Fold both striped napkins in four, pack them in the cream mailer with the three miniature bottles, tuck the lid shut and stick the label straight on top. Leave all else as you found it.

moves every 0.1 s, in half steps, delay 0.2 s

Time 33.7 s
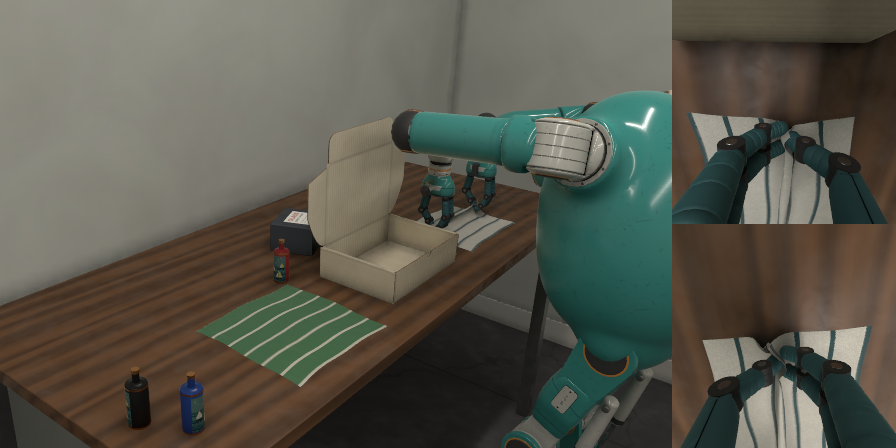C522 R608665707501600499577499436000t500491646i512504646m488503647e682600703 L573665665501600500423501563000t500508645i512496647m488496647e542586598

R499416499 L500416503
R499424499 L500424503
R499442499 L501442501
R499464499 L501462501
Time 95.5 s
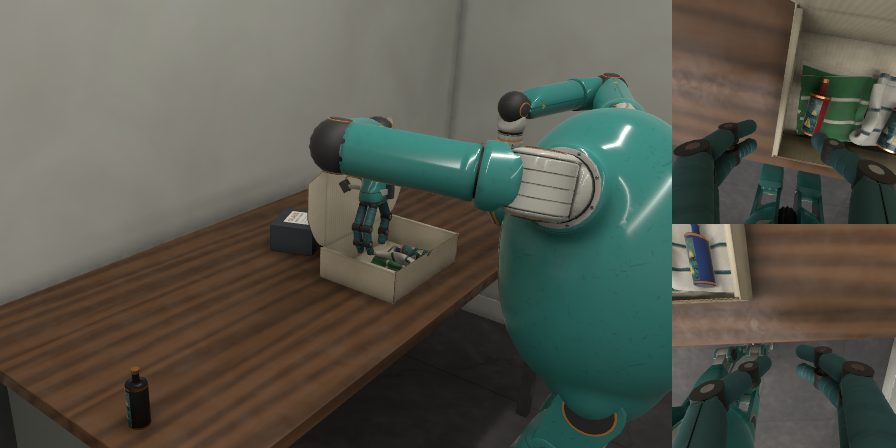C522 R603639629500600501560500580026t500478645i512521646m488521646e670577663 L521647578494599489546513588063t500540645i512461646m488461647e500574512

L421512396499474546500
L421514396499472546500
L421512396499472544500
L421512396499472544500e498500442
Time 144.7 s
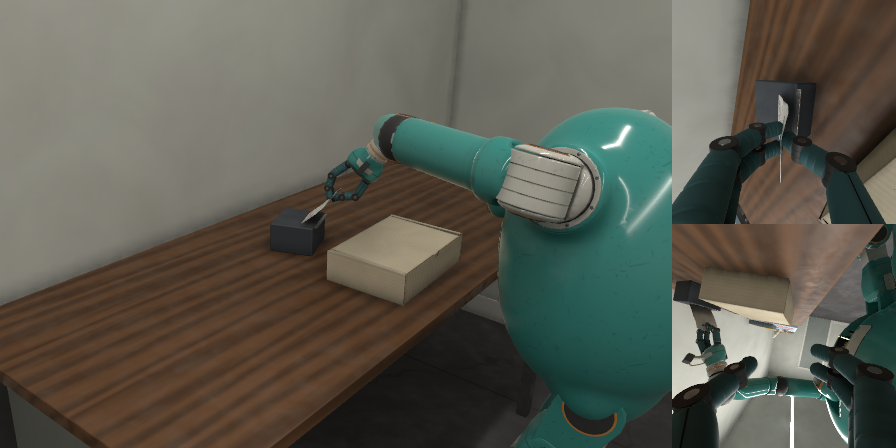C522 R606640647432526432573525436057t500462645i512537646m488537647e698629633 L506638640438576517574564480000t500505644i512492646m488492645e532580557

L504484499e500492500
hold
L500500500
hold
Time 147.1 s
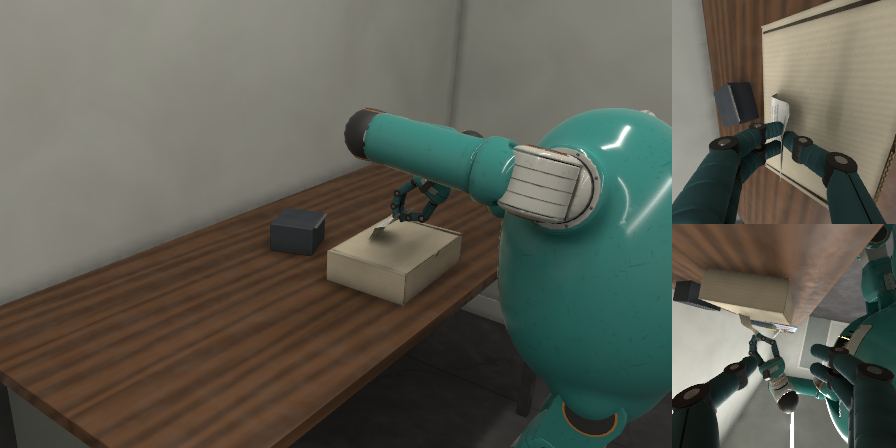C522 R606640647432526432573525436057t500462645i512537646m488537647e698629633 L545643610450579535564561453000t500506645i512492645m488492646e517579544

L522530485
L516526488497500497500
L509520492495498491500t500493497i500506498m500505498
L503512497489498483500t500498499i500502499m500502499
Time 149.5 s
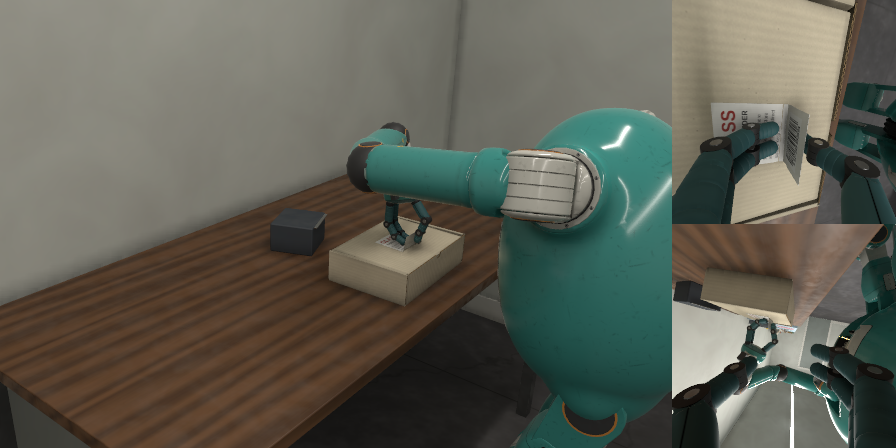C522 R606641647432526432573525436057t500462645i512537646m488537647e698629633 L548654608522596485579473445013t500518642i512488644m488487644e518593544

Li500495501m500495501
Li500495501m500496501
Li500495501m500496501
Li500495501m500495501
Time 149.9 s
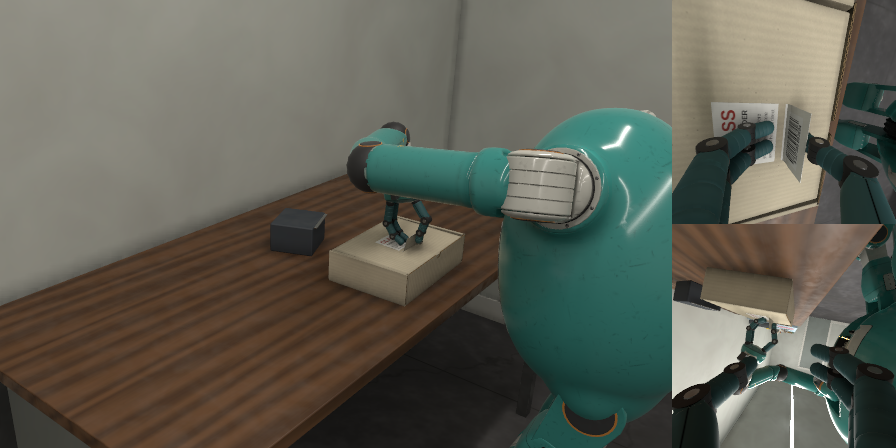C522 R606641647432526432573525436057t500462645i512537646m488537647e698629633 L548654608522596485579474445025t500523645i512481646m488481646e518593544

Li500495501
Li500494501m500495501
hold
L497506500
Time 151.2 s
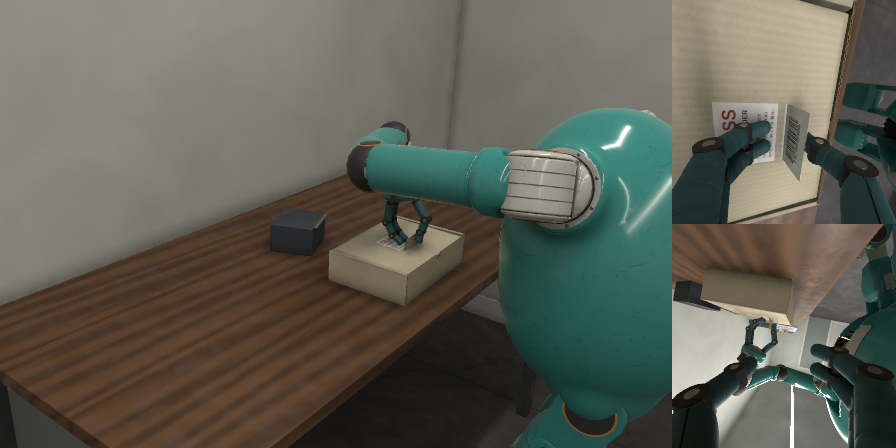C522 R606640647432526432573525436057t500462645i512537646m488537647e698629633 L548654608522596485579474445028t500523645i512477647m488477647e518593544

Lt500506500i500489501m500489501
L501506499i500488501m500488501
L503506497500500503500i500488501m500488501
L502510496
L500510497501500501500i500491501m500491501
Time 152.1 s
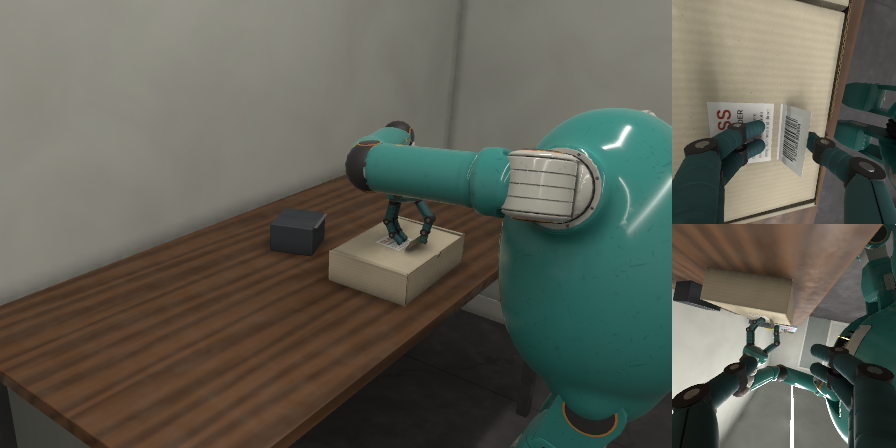C522 R606641647432526432573525436057t500462645i512537646m488537647e698629633 L550654607520597487579476444044t500531645i512470646m488470646e517593543

L502510496t500505500i500483501m500484501
L500510497499500501500t500505500i500483501m500484501
L500512497499500501500i500483501m500485501
L500512497
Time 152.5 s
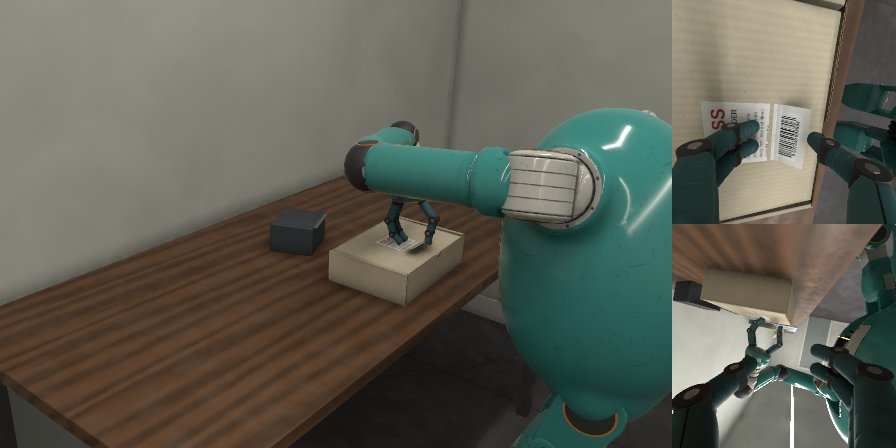C522 R606641647432526432573525436057t500462645i512537646m488537647e698629633 L551653606518598488580478444056t500536645i512464646m488463646e517592542

L500512497500500500500t500505500i500482500m500484500
L500512497
L499512499499500501500i500484500m500486500
L499512499i500486500
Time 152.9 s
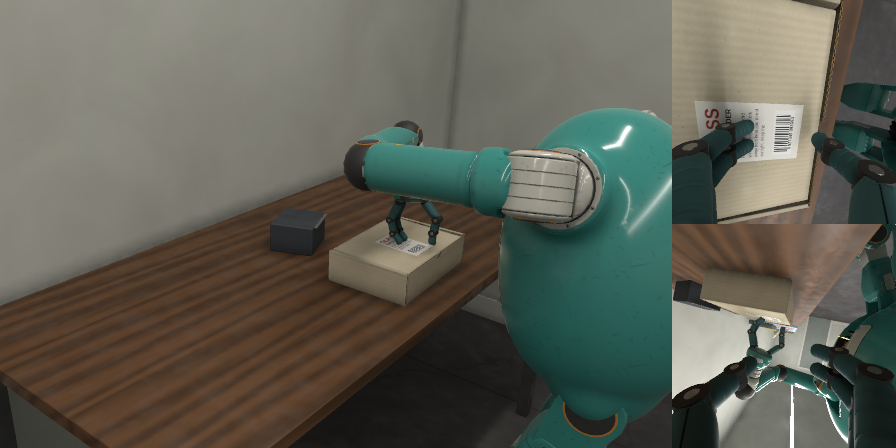C522 R606641647432526432573525436057t500462645i512537646m488537647e698629633 L552653606517598489580480444066t500541645i512458646m488457646e516592542

L499512499500500500500i500488500
L496506498500498500500m500493500
L493502501499498501500i500491500m500494500
L487500507501500504500i500495500m500498500
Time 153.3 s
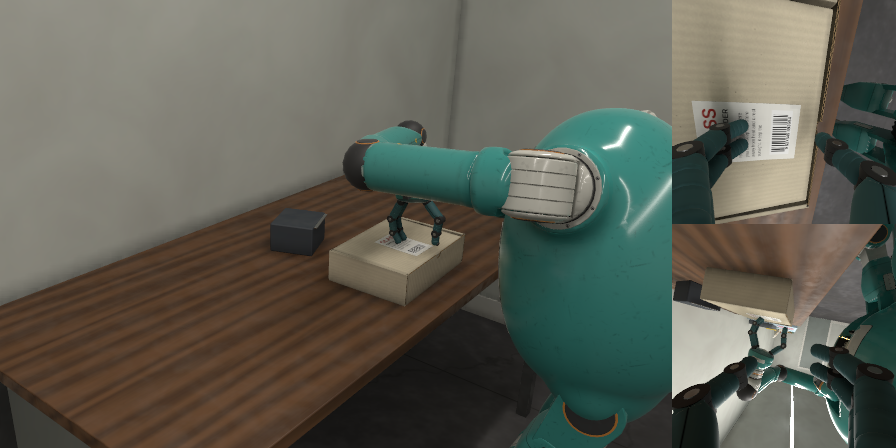C522 R606641647432526432573525436057t500462645i512537646m488537647e698629633 L553653605515598490580482443074t500543645i512453646m488452646e516592541

L481498512504500507500t500499500i500499500m500501500
L474500519507500510500i500499500m500500501
L469504523509500513500t500492500i500507501m500506501
L469508523511500515500t500499500i500504500m500504500
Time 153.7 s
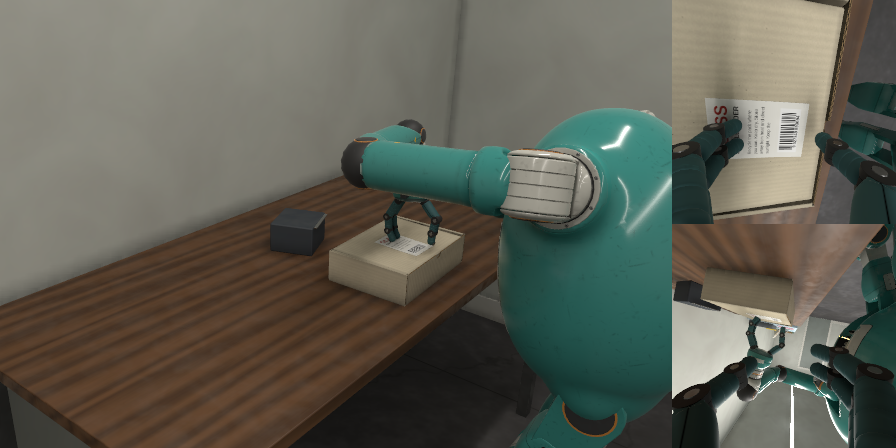C522 R606640647432526432573525436057t500462645i512537646m488537647e698629633 L549652607510599492582487444078t500543645i512447646m488448646e516590542

L471508519509500513500t500501500i500511500m500510500
L478510515508500509500t500493499i500508500
L487512509504500504500t500502500i500502500m500502500
L494512503t500499500i500503500m500503500
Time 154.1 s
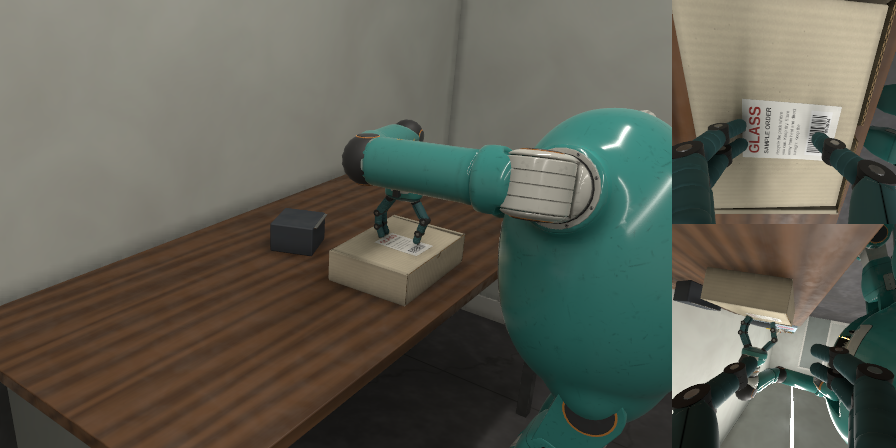C522 R606640647432526432573525436057t500462645i512537646m488537647e698629633 L542654612500600499582499443068t500540645i512455647m488455647e516589542

L499512501501500501500t500505500
L500516500i500502500
L501516499t500503500
hold
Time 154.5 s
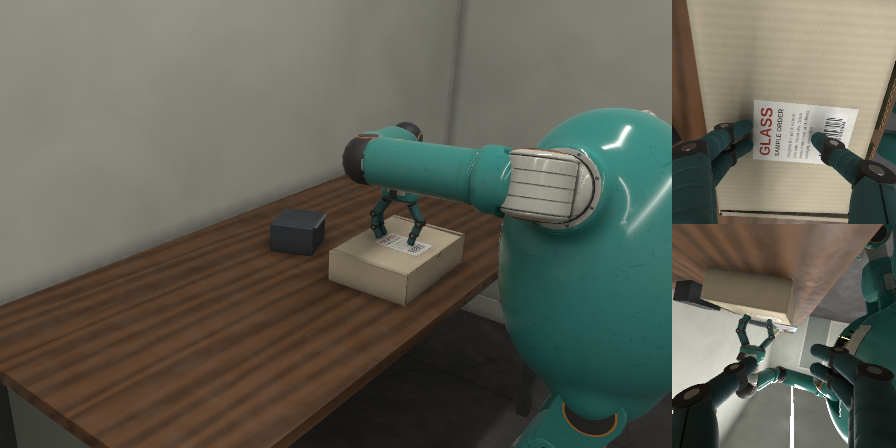C522 R606640647432526432573525436057t500462645i512537646m488537647e698629633 L541655613498600502582503443063t500540645i512459646m488459646e516589542

Lt500503501
Li500500501
Lt500504501
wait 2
L503506497t500504501i500499501
L502494496t500505501m500499501
L502474487
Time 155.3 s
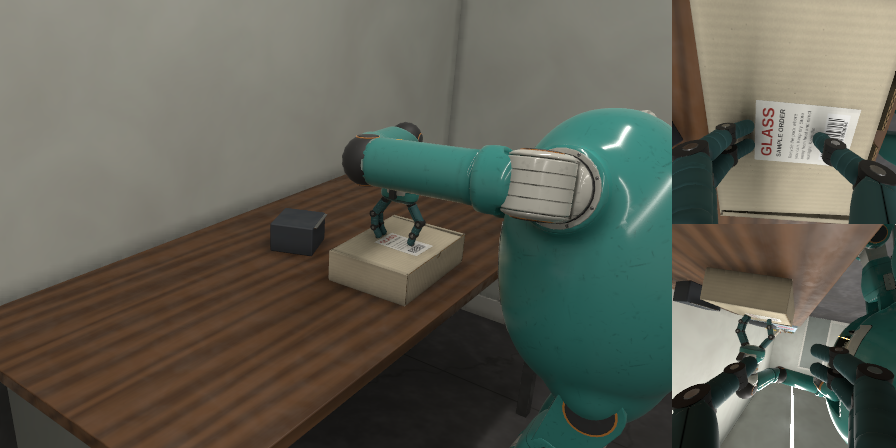C522 R606641647432526432573525436057t500462645i512537646m488537647e698629633 L541655613498600502582503443064t500541645i512460646m488460646e516589542

L501456475t500499500
L501456448t500498499m500500499
L500462424i500500499
L501468404
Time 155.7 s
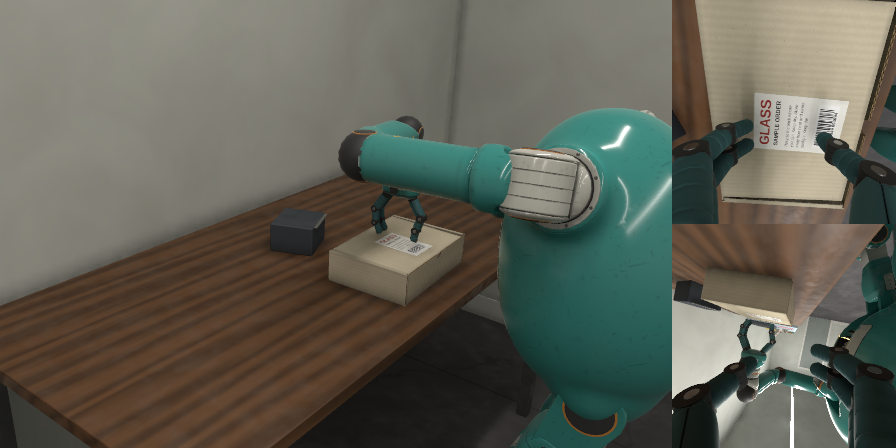C522 R606640647432526432573525436057t500462645i512537646m488537647e698629633 L541649609498600502582502443068t500544646i512459647m488459647e512585537

L500470394t500499500
L500470391
L502472390496500498500
L500474394
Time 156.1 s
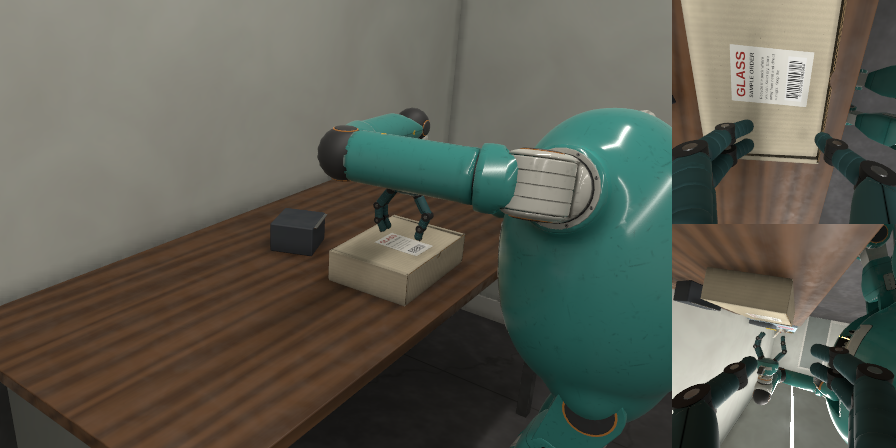C522 R606640647432526432573525436057t500462645i512537646m488537647e698629633 L541641588498600502582503443066t500542645i512459646m488459646e502581520

L500474402
L500480426
L502488452
L501496477
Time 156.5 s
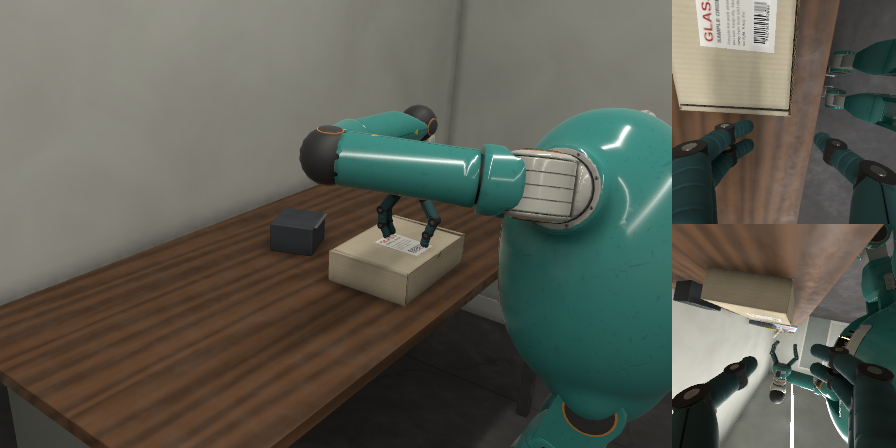C522 R606640647432526432573525436057t500462645i512537646m488537647e698629633 L541635565498600501582503443066t500542645i512459646m488459646e497577503

hold
hold
hold
hold
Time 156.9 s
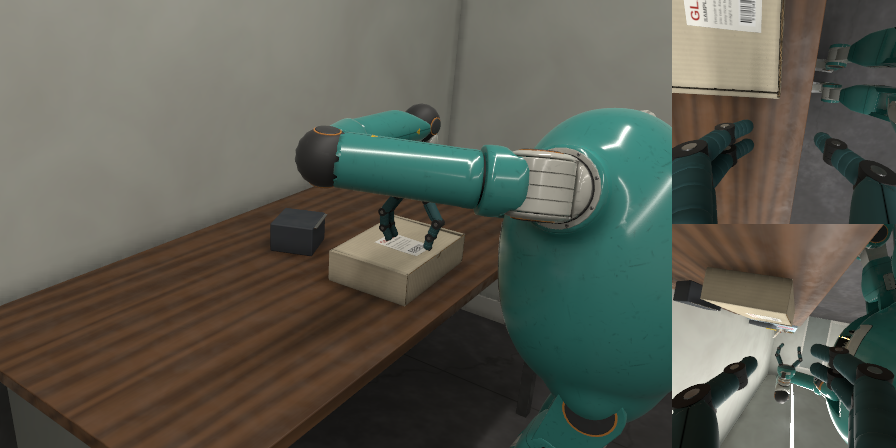C522 R606641647432526432573525436057t500462645i512537646m488537647e698629633 L541634561498600501582502443066t500542645i512459646m488459646e497576500

hold
hold
hold
hold
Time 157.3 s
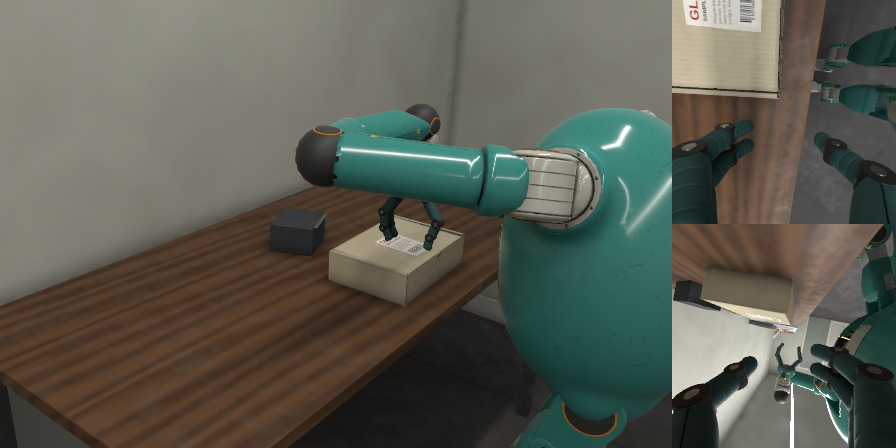C522 R606640647432526432573525436057t500462645i512537646m488537647e698629633 L541634561498600500582502443066t500542645i512459646m488459646e497576500

hold
hold
hold
hold
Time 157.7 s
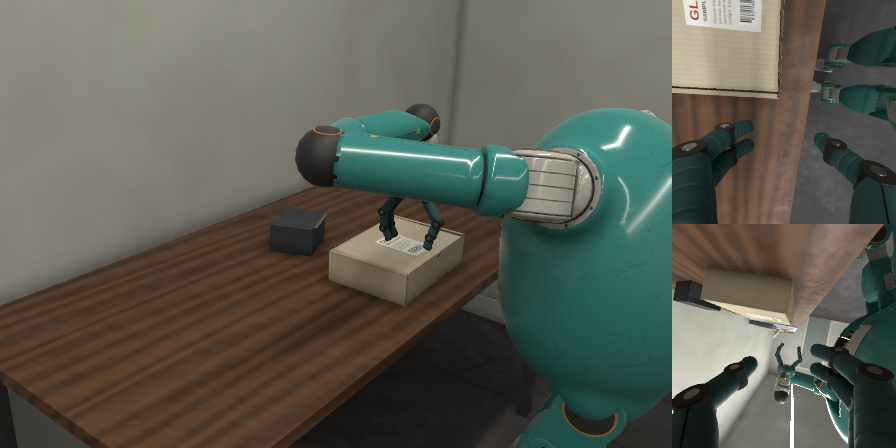C522 R606640647432526432573525436057t500462645i512537646m488537647e698629633 L541634561498600500582502443066t500542645i512459646m488459646e497576500

done
